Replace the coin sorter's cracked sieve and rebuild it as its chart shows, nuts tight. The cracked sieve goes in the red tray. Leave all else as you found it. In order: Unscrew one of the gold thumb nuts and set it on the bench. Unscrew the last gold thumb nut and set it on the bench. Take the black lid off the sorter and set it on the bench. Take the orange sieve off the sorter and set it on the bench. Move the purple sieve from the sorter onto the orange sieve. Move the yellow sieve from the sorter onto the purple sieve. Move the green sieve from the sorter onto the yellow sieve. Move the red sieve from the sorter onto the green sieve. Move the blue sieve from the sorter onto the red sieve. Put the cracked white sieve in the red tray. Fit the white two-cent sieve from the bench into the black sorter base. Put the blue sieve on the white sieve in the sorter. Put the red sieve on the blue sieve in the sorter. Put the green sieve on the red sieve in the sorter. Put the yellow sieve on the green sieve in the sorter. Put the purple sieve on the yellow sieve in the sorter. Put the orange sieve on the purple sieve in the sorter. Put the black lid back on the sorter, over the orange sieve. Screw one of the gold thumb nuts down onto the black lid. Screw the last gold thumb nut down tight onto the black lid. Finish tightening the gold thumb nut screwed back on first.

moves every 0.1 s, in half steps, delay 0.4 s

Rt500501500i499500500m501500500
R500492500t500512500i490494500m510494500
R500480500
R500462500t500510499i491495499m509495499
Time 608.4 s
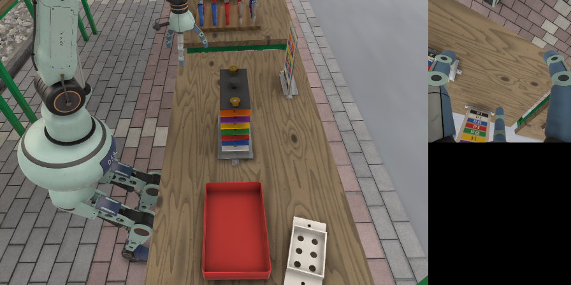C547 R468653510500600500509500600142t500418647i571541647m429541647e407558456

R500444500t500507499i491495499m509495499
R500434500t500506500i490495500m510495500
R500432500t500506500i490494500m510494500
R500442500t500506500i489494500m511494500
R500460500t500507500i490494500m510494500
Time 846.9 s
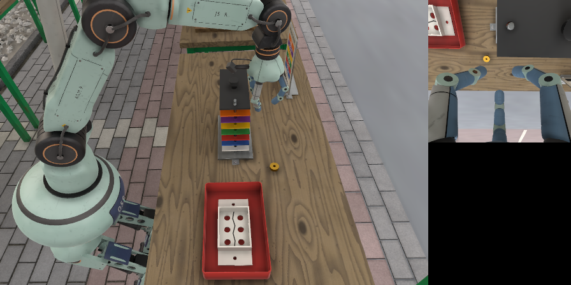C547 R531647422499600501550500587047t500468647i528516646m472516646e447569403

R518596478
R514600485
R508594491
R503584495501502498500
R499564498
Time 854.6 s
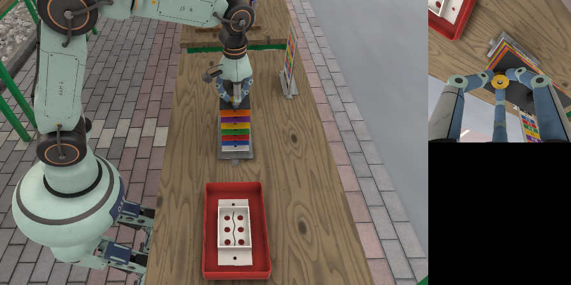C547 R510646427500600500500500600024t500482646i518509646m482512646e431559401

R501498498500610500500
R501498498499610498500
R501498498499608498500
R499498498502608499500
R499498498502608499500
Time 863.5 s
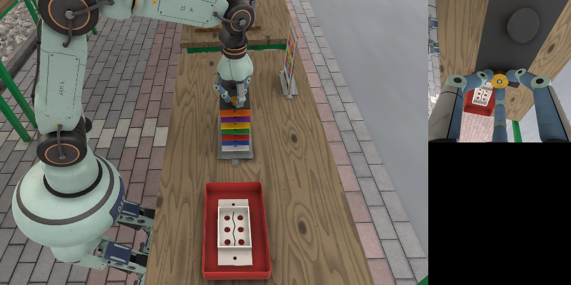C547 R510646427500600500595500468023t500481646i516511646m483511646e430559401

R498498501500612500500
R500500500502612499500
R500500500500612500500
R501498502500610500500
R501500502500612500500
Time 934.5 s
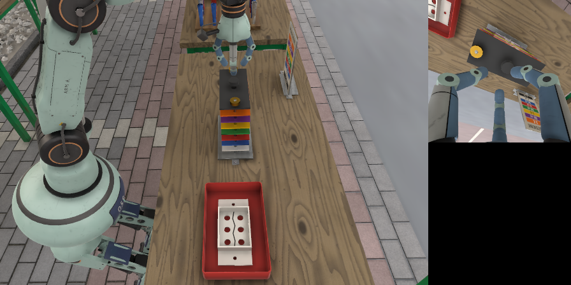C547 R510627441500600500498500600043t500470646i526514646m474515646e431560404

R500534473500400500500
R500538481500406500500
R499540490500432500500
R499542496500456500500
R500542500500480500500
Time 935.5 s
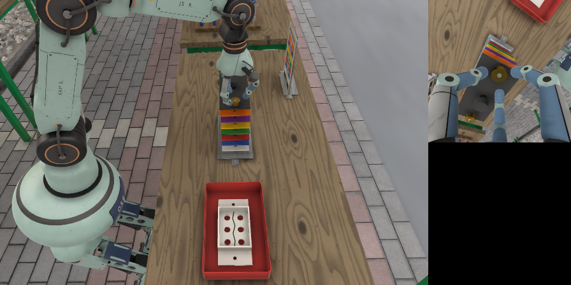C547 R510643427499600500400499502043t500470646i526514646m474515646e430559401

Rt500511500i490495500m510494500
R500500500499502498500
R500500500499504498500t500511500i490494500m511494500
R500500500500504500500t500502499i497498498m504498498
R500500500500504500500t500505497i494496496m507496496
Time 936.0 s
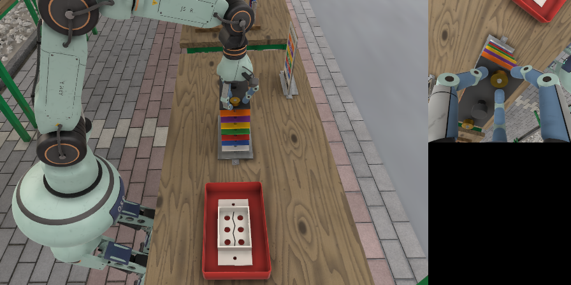C547 R510646427500600500400500502043t500470646i525514646m474515647e431560401

R500500500500512500500t500509495i488493493m512493493
R500500500500552500500t500511495i487493493m513492493
R500500500500594500500
R499498498500612500500
R499498498500616500500t500508497i489496495m508493495
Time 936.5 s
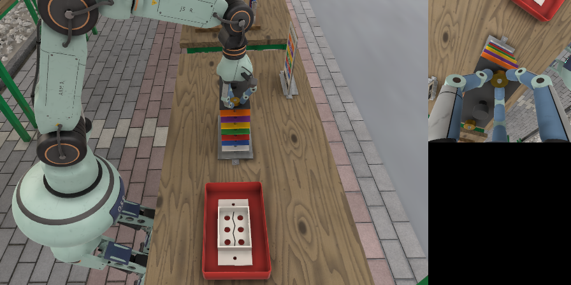C547 R510646427500600500400500506025t500479646i518510646m483510646e430559401

R499498498500616500500
R499498498500616500500t500509496i487495494m510492494
R498498499500616500500t500511495i486494493m511491493
R498498499500618500500i485494493m512490493
R498498499500618500500
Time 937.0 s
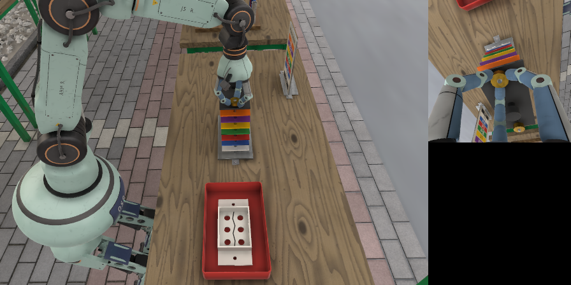C547 R510646428500600500443500582023t500480646i518509646m484510646e431559401

R498498501500618500500
R498498501499616498500
R498498501501616498500
R498498501502618499500i483495492m511490493
R499498502500616500500
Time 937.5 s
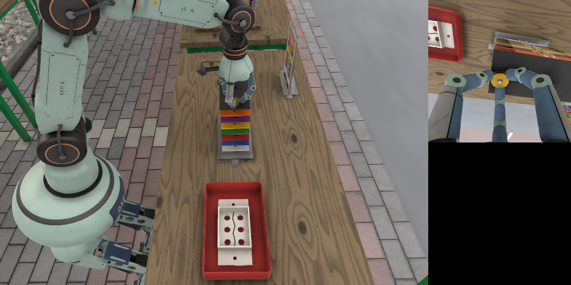C547 R510647427500600500547500588023t500480646i518509646m484510646e431560401

R500498500500618500500t500509496i484501494m508486494
R499498498502612499500t500510496i482504494m508482493
R499498498502586499500i482505494
R499498498500558500500i481505493m507480492
R500500500500500500500i481506493
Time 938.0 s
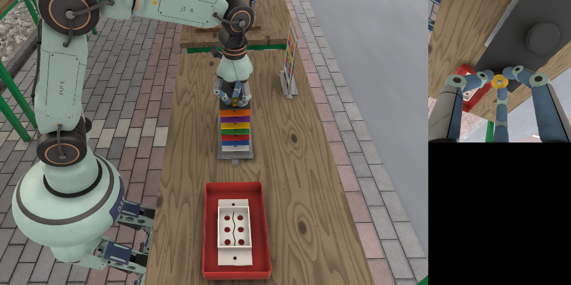C547 R510647428500600499600500500022t500481645i518503645m486514646e431560401

hold
hold
hold
hold
Rt501509496i484503494m510483492
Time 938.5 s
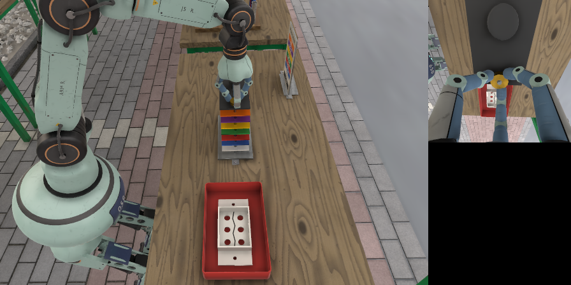C547 R510647428500600500590500456022t500481645i517506645m484513646e431560401

R497500497500500500500t500504498i492502497m506493497
R497500497500492500500t500499500i501500500m500501500
R499500496500464500500t500497500i502501500m498501500
R499500496500436500500t500496500i503502500m495501500
R499500498500420500500t500492500i506506500m492502500
R500500500500424500500t500492501i506507501
R500500500500452500500t500495501
Rt500498501i502503501
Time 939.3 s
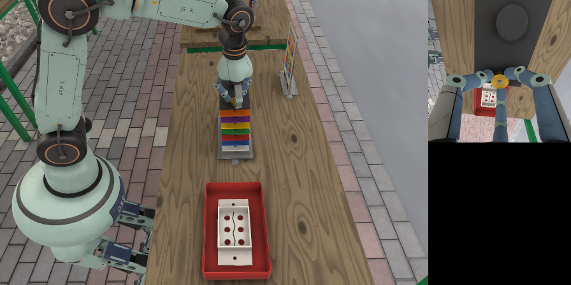C547 R510646427500600500595500468026t500479646i519507646m483514646e431559401

R500500500500498500500m499499500
hold
R501500502500502500500t500505500i495498500m503497500
R501502502500516500500
R501504502500530500500t500505500i495498500m504498500
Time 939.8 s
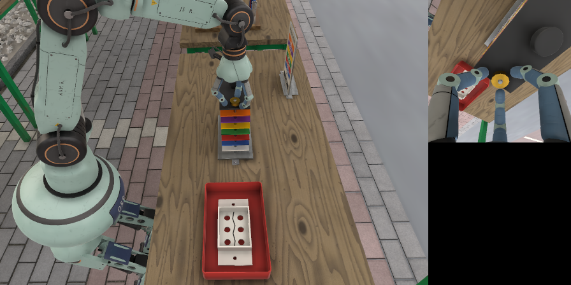C547 R510646427500600500598500519042t500471646i526514647m475516646e430559401

R500502500500522500500t500505500i495497500m504498500
Rt500505500i496497500m504498500
R500500500500502500500t500505500i495497500
R500500500t500503500i495497500m504498500
Rt500501499i499499499m501500500
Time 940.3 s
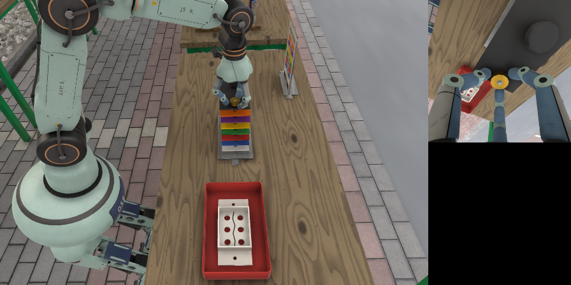C547 R510647428500600500600500505033t500476647i521512647m478513646e431559401

Rt500510496i488493494m511494495
Rt500519491i478487486m521488488
Rt500524487i471484480m528484481
Ri472484480
R500498500500502500500m526485482
R501498502500510500500m526486483
R501498502500520500500
R501498502500526500500
R502498501500528500500
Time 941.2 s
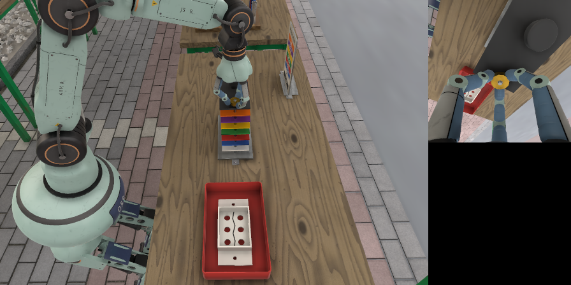C547 R510647427500600500600500504022t500482646i516510646m483510645e431559401

R502498501500528500500m524483483
R502498499500528500500
R502498499500528500500i470488481m523481483
R500498500500526500500t500516492i476494488m517484489
R500498500500526500500t500517491i475495486m517482487
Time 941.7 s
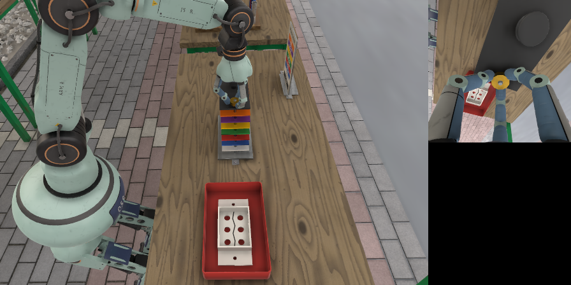C547 R510647427500600500599500486022t500482646i517507646m484512645e431560401

R499498498500528500500t500519490i472494484m519479485
R499498498500528500500t500521488i469494482m521477482
R499498498500526500500m520475482
R499498498500528500500i468496482
R499498498499526498500i468498482m519473482
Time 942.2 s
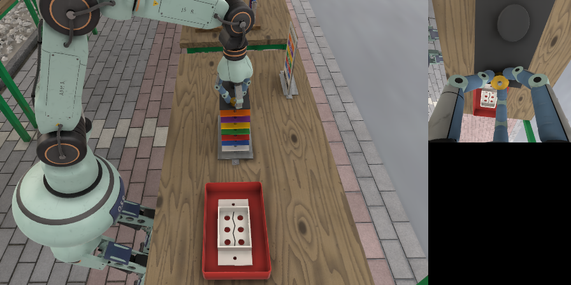C547 R510647428499600500592501462021t500482646i517504646m485514645e431560401

R499498498499520498500
R499498496500514500500i468501482m517470482
R499498496500512500500
R499498496500512500500t501521489i467503483m516468482
R499500498500500500500t501521489i467504483m515467482
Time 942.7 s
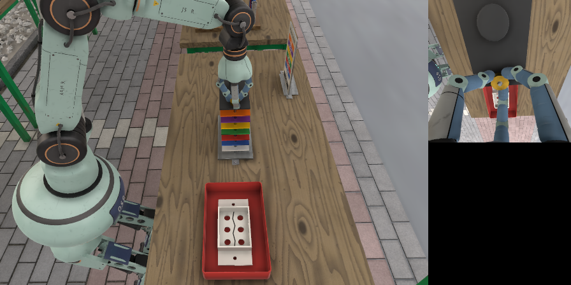C547 R510647428500600500581500441021t500483645i517502645m487516645e431560401

Rt501521489i466505483m515466482
Rt501521489i466506483m515465481
Rt501521489i466507483
Rt501521489
R499500498500502500500t501519490i469503484m517470482
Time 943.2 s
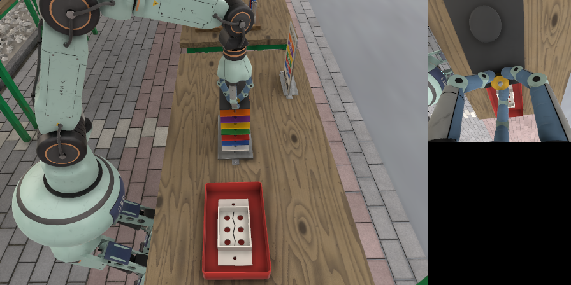C547 R510647428500600500577500436021t500483645i517502645m487516645e431560401

R499498498500490500500t501509496i486498494m507485494
R499498498500476500500t500499500i501500500m500500501
R499496498500468500500t500497500i502502500m498501500
R499496498500464500500t500496500i503503500m497502500
R500488500500474500500t500487500i511510500m488505500
R500478500500488500500t500480500i520516500m480507500
R498464501500494500500i515514501m484504501
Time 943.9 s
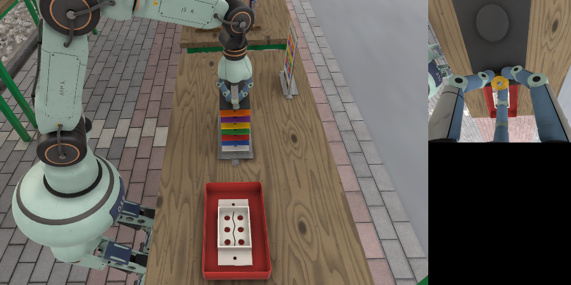C547 R510647428500600500583500444022t500482646i518502645m485515646e431560401

R496454499500490500500t500491500i507509500m491501500
R484450495500476500500i501504500m497499500
R464450490500460500500
R441458485500448500500
R425472479500440500500
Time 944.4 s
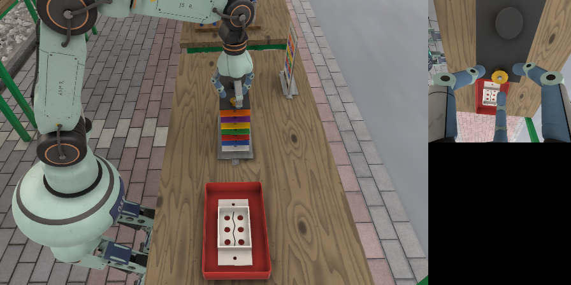C547 R510642428500600500592500462060t500462646i535516646m468521646e430559400

R424484477501444502500
R433492481499452502500
R450498486499464502500
R466502492500476500500
R484502495500486500500
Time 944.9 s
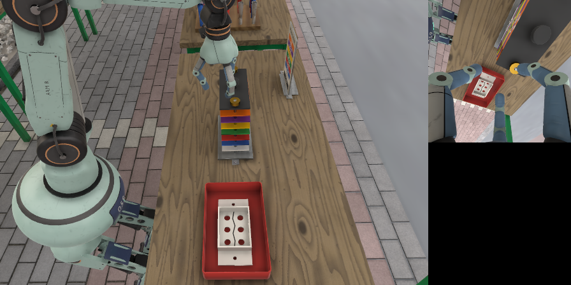C547 R498631424501600500600499500064t500460646i535520646m466520646e416554396

R495500497
R500500500
hold
hold
hold
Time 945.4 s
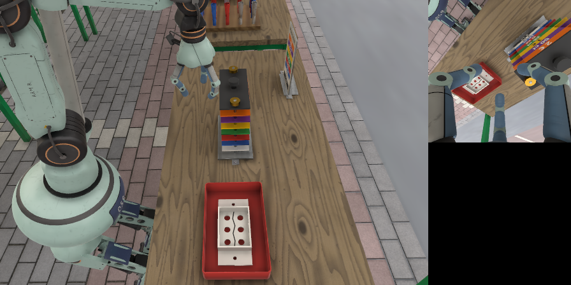C547 R486630421501600500595499530064t500460646i535520646m466520646e405552392

hold
hold
hold
hold
hold
